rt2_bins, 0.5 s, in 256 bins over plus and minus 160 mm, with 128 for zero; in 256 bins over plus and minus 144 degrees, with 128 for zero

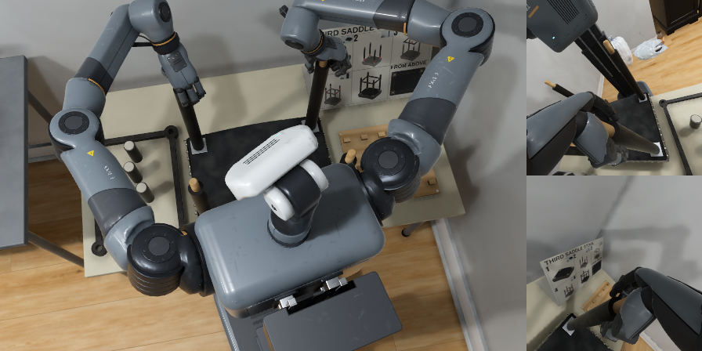R 486 -292 464, -1 10 -99, -6 -99 -10, 46, tips 17 15 123, 26 78 125, 6 78 124, -15 78 121. L 551 75 463, 11 3 -99, 96 25 11, 47, tips 17 -15 124, 26 -78 125, 6 -78 124, -15 -78 121. Base. Camera -111 105 1550, 32 -12 -94, -37 -93 0

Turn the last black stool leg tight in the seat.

0 127 128 127 129 128 184 172 128 133 128 127 120 129 128 120 128 128 121 128 127 128 128 128 129 184 172 128 123 128 127 135 129 128 134 128 128 135 128 128 128 128
